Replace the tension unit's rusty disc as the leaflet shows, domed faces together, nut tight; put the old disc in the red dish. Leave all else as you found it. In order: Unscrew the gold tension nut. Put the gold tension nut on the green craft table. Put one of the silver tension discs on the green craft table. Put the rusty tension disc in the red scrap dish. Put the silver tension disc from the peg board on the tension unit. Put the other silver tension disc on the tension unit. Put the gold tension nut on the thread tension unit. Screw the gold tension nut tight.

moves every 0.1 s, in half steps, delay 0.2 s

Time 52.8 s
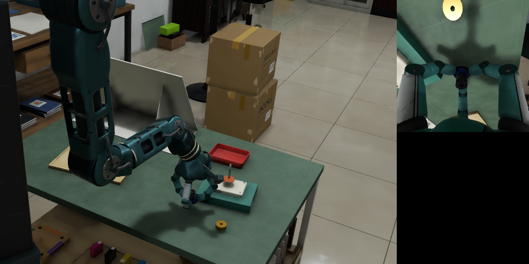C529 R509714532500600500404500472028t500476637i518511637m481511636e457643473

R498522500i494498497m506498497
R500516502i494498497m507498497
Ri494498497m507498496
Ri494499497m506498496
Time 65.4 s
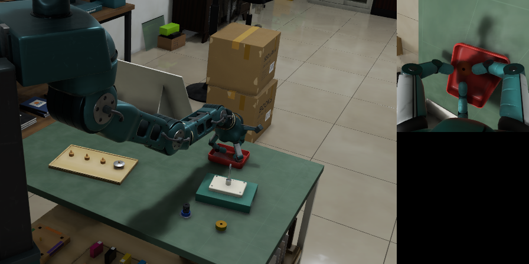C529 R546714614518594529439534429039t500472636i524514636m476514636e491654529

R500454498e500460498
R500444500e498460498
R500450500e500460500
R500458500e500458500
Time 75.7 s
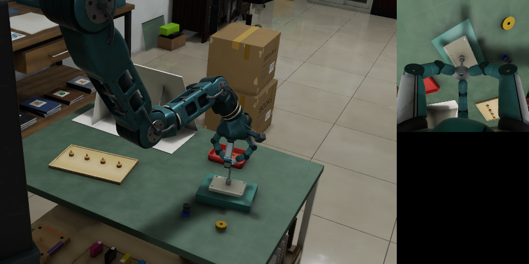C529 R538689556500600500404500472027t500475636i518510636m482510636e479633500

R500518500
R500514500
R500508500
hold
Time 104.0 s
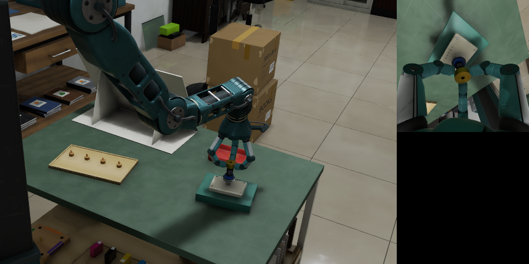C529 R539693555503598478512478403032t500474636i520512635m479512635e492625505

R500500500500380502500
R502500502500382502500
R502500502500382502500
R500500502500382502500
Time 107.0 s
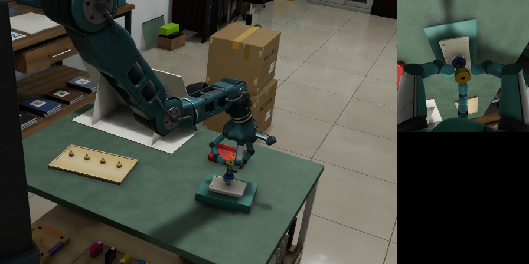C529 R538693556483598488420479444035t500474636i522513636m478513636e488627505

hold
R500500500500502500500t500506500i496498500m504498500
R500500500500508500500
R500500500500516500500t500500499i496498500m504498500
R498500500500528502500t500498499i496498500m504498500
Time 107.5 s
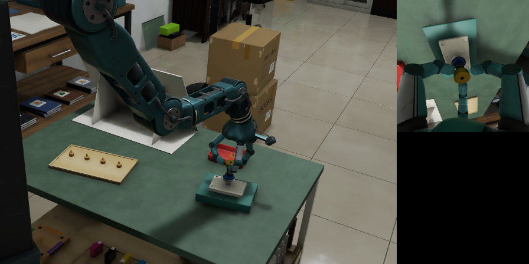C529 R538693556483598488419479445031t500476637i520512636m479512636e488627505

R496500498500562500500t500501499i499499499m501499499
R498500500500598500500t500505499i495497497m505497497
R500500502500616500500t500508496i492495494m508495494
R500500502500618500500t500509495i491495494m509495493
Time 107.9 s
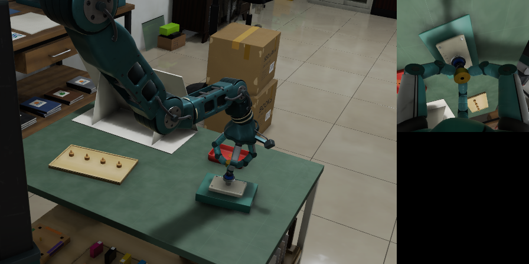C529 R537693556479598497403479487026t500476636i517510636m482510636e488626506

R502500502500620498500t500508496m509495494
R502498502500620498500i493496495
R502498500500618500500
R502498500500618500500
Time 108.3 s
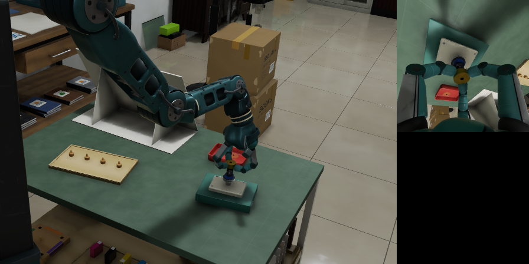C529 R537693557485598515429479567023t500478636i516509635m483510635e491623511

R502500500500620500500
R502500498500620502500
R502498498500620502500
R502498498500620500500
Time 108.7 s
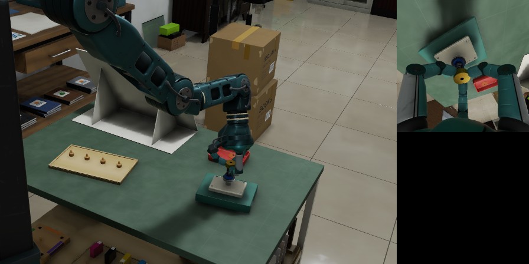C529 R538693557502598521506479598023t500478636i516509635m483510635e496617515

R502498496502618500500
R500498496502618500500
R500500496502620500500
R500500496502620500500
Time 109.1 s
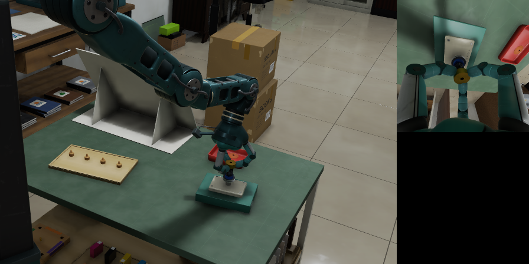C529 R539693557516598513573479565023t500478636i516509635m483510636e499614515

R498498496504620500500
R498500496504620500500
R498500496502620498500
R498500498502620498500
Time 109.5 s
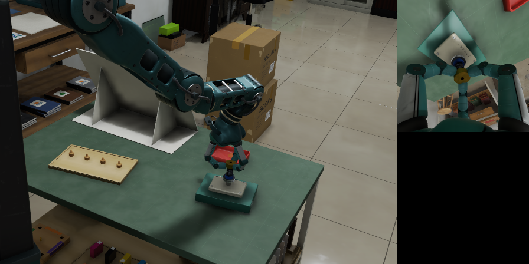C529 R540693556520598493594479474023t500478636i516509635m483510636e498618511

R498500498504620498500
R496500498504620498500
R496500498502620496500
R496500500500620496500
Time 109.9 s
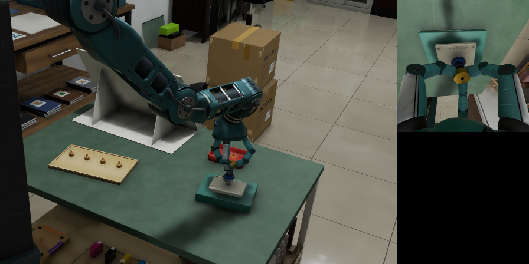C529 R539693555510598481549479415023t500478636i516509635m483510636e494624506

R496500500500620496500
R498500500502612496500
R498500502502570496500t500508496i492496495m508496495
hold
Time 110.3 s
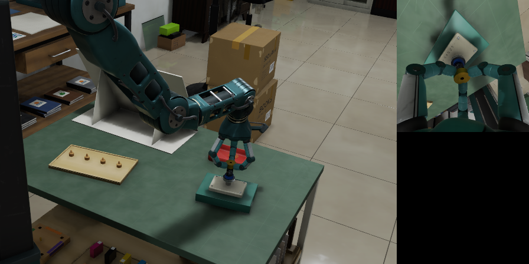C529 R538693555490598480457478413023t500478636i516509635m483510636e490627504

R500498502502504498500t500506496i493497496m506497496
Rt500507496i492497496m507497496
Ri493498496m506497496
Rt500504498i496499498m504498498
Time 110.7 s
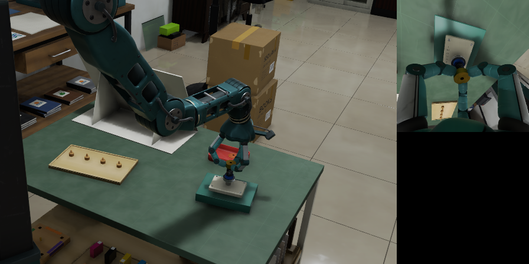C529 R538693555488598483447479418023t500478635i516509635m483510636e489628504

R500498502500496500500t500501499i499500499m501499499
R500498502498490500500t500499500i501500500m499500500
R500500500498484500500t500499500
R500500500500472500500t500498500i501501500m499501500
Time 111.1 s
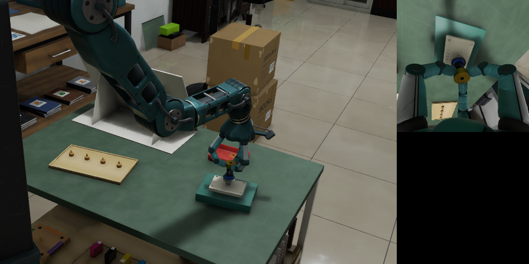C529 R538693555489598482449479416026t500477636i517510635m482510636e489627504

R500500500500438500500t500498500i502501500m498501500
R500500500500402500500t500497500m498501500
R502500500500386502500i501501499m498501500
R502500500500382502500t500499500
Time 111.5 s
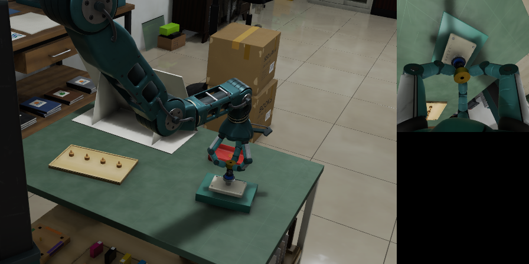C529 R538693555498598479491479403031t500474636i519511636m481511636e491627504

R502500500500380500500t500501500i502501500m498501500
R502500500500380500500
R502498502500380502500
R502500502500382502500
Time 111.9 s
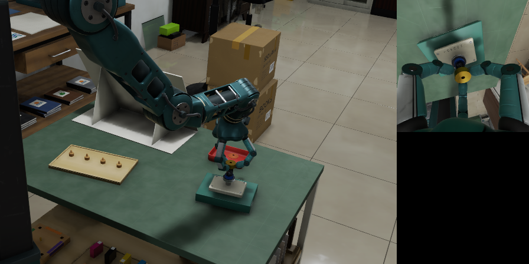C529 R539693555514598483562478424033t500474636i521512635m479512636e495623507

R502500502500382502500t500500501i501501501
R500500502500382502500
R500498504498382500500
R498498504498382500500m499500500
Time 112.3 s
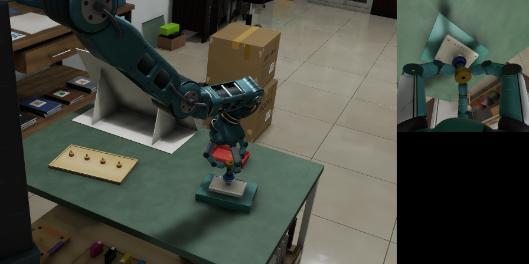C529 R539693556521598503597479511034t500474636i522513636m478513636e499617512

R498500502500380500500
R498500502500382502500
R498500500498382500500
R498498502500380500500
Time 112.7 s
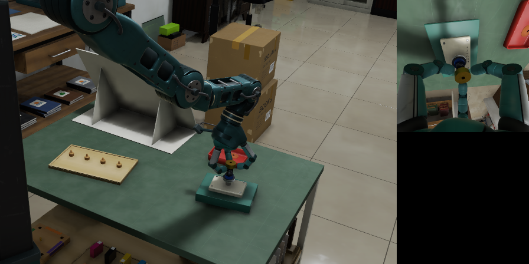C529 R539693557511598518553479582035t500474637i522513636m478513636e498614515

R496500500498382500500
R498500500498382500500
R498500500500380500500
R498500500500380500500
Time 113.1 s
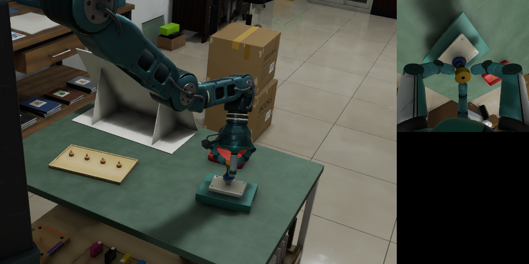C529 R538693557493598520470479593035t500474637i522513636m478513636e494618514

R498500498500382500500
R498500498500382500500
R498502498500380500500
R498502498500380500500
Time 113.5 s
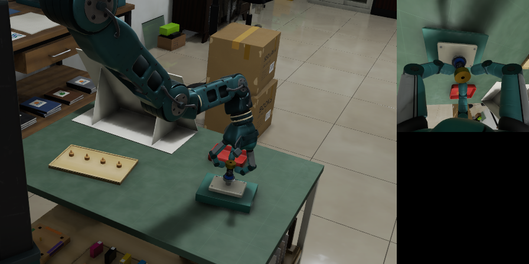C529 R538693557480598507409479535035t500474637i522513636m478513636e490624509

R500500496500382500500
R502500496502390500500
R502500498502430500500
hold
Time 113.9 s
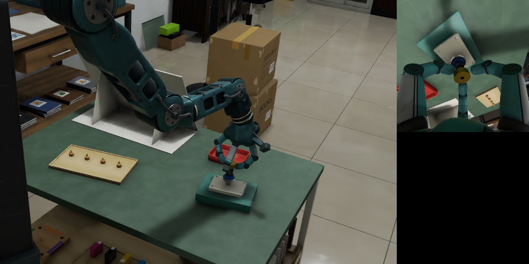C529 R538693556481598489415479453035t500474637i522513636m478513636e488627505

hold
hold
R500500500500504500500t500503500i498499500m502499500
R500500500500508500500t500505500i496498500m504498500
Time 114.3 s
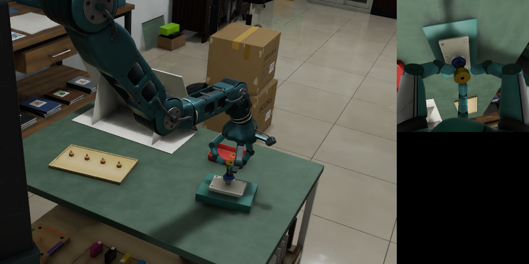C529 R538693556483598488420479444035t500474637i522513636m478513636e488627505

R500500500500516500500t500505500
R500500498500528500500t500499499i496498500m504498500
R498500498500562500500t500498499i496498500m504498500
R496500500500598500500t500501499i499499499m501499499
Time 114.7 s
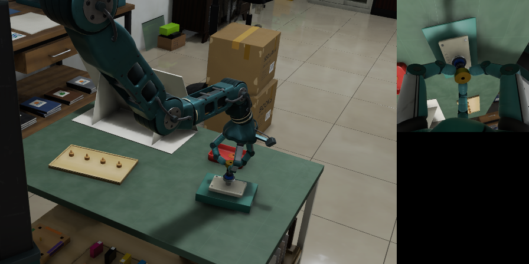C529 R538693556481598490414479454028t500477637i518511636m481511636e488627505

R498498502500616498500t500506498i495497497m505497497
R502500502498618498500t500509496i492496494m508495494
R502500502498618500500t500509495i492495494m510494493
R502498502500620500500
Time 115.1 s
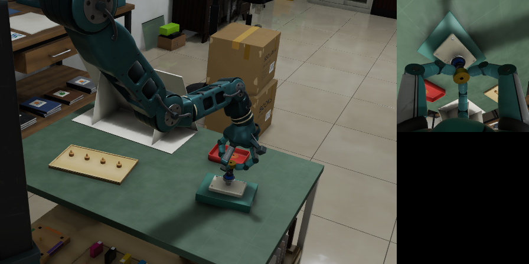C529 R537693556480598506407479529024t500477636i516509635m482510636e489625509

R502498500500620500500i493496495m509495494
R502498500500620500500
R502498500500618500500
R502498498500618500500
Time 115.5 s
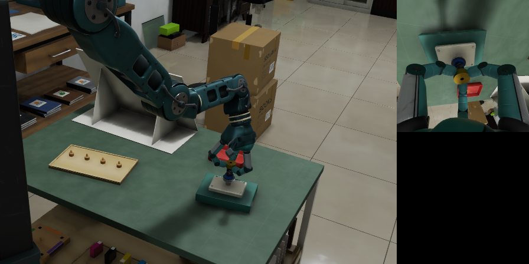C529 R538694557493598519464479591023t500478636i515509635m483510636e493619513

R502498498500618500500
R502498498500620500500
R502498496502620500500
R500498496502620500500
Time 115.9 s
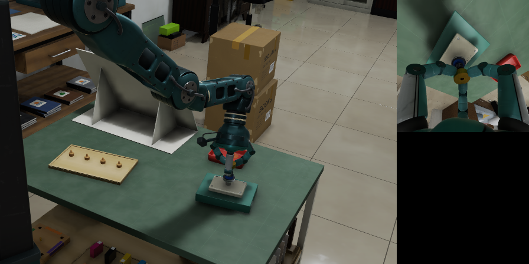C529 R539694557509598518538480590023t500478636i516509635m483510636e498614516

R500498496502620500500
R500498496504618500500
R498498496504620500500
R498498496502620500500
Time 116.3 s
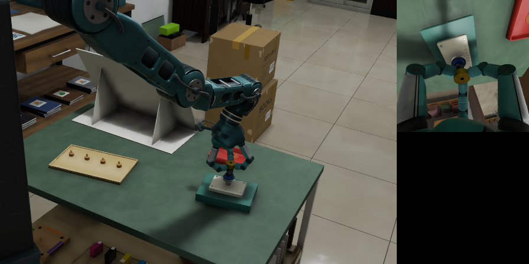C529 R540694557521598504594479528024t500478636i516509635m483510636e499615513

R498498496502620498500
R498498496504620498500
R496498498504620498500
R496498498502620498500
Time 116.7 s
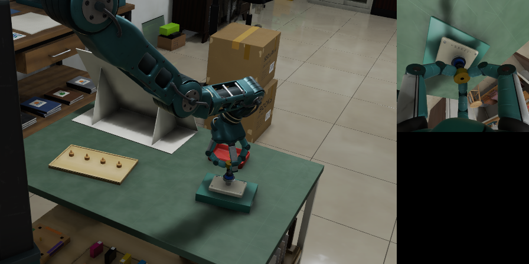C529 R540694556517598486580478445024t500478636i516509635m483510636e496621508

R496498498502620498500
R496498500502620496500i492497496m509496495
R496498500502620496500
R498498500502610496500
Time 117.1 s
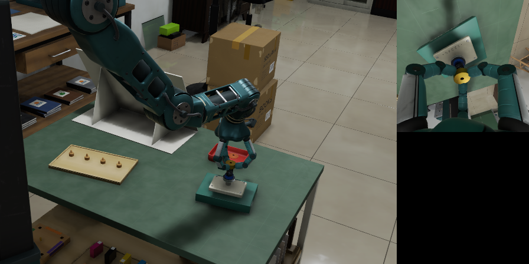C529 R539694555498597478496478403024t500477636i516509635m483510636e492626505

R498498502502570496500i492497495m509496494
Ri493497496m509496494
Ri493497496m509496494
R500498502i493497495m509496494
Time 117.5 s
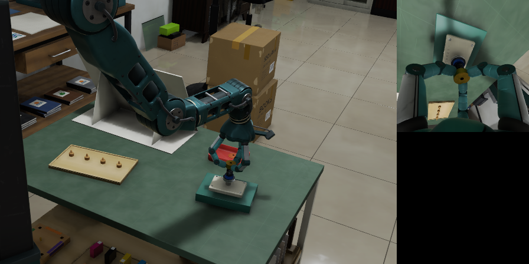C529 R538694555488598482447479418023t500477636i515509635m483510636e489627504

Rt500506497i494498497m507497496
R500498502500496500500t500502499i498499499m502499499
R500498502500492500500t500499500i501500500m499500500
R500498502500486500500t500499500
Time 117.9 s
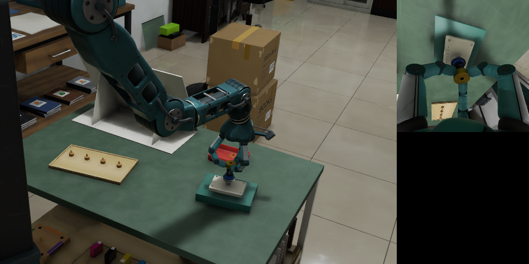C529 R538694555489598482448479417024t500477636i516509635m483510636e489627504

R500500500500472500500t500498500i501501500m499501500
R500500500500436500500t500498499i502501499m498501499
R500500500500402500500t500497500i502501499m497502500
R502500500500386500500t500497500i502501499
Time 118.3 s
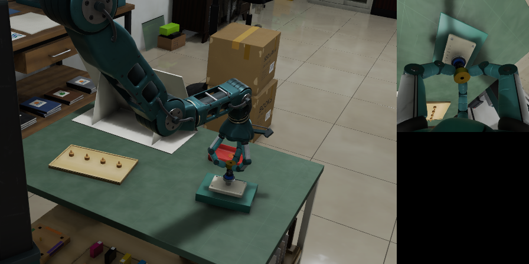C529 R538693555496598479480479404030t500474636i519511636m481511636e490627504

R502500500500380500500t500499500
R502500502500380502500t500501500i502501500m498501500
R502500502500382502500i502501501
R504498502500382502500
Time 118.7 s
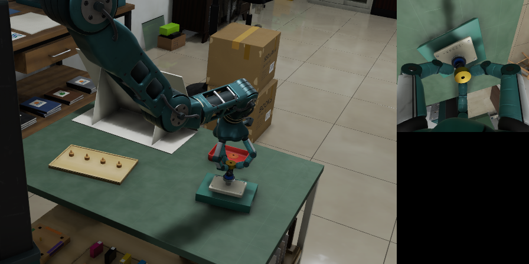C529 R539693555514598483562479424034t500473636i521512635m478512636e494624506

R502500500500382500500
R500500502500380500500
R500500502498382502500
R500498504498382502500
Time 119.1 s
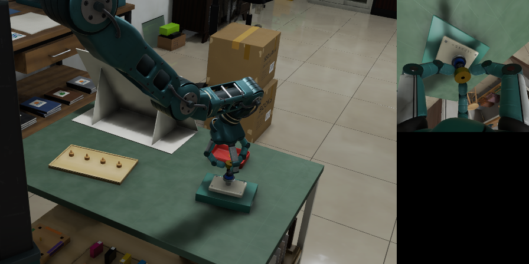C529 R539694556521598498597478490035t500474636i522512636m478513636e498618510

R498498502500382502500
R498498502500380500500
R498500502500382500500
R498500502498380500500
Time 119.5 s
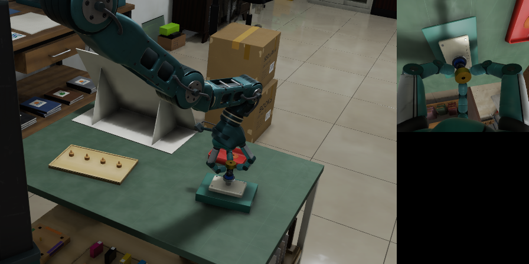C529 R539693557513598517561479576035t500474636i522512636m478513636e499614515

R498500500498382500500
R498500500500382500500
R498500500500380500500
R496500500500380500500
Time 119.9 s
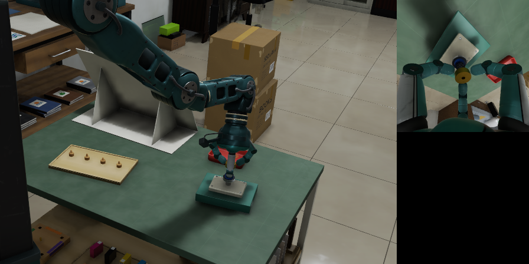C529 R538693557495598521480479596035t500474636i522512636m478513636e495617514

R496500500500380500500
R498500498500382500500
R498500498500382498500
R500500498500382498500
